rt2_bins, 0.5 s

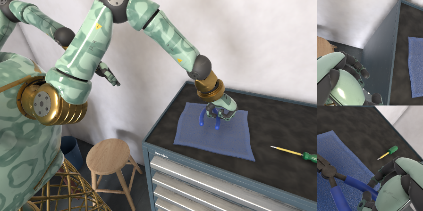R 333 -475 1062, 12 18 -98, 29 -95 -14, 1, tips 15 29 90, 16 46 91, 5 37 53. L 301 -149 1131, -18 -86 -48, -62 -28 74, 20, tips 14 -17 90, 14 -62 91, 5 -36 62. Camera -97 -507 1416, 71 38 -59, 44 -90 -4

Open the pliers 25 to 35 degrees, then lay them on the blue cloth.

0 136 183 130 128 129 137 254 128 128 128 128 128 128 128 128 128 124 107 106 81 166 162 193 128 128 128 128 128 128 128 128 128
